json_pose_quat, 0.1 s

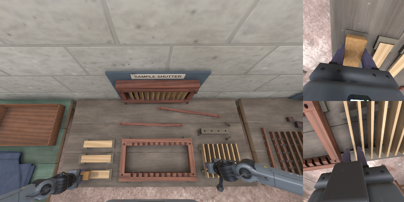R 119 -354 88, 0 0 -100, 0 -100 0, 23. L 57 449 32, 0 0 -100, 100 0 0, 50. Base. Head 0 69. Camera 216 1 943, 36 0 -93, 0 -100 0
{"right": {"position": [0.119, -0.354, 0.088], "rotation": [0.001, 1.000, 0.001, -0.001], "gripper": 0.023}, "left": {"position": [0.057, 0.449, 0.032], "rotation": [0.001, 0.707, 0.708, -0.001], "gripper": 0.050}, "base": [0.000, 0.000, 0.000], "head": [-0.002, 1.200]}

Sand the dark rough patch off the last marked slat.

{"right": {"position": [0.119, -0.356, 0.089], "rotation": [0.002, 1.000, 0.001, -0.001]}, "left": {"position": [0.057, 0.400, 0.029], "rotation": [0.000, 0.706, 0.708, 0.001], "gripper": 0.041}}
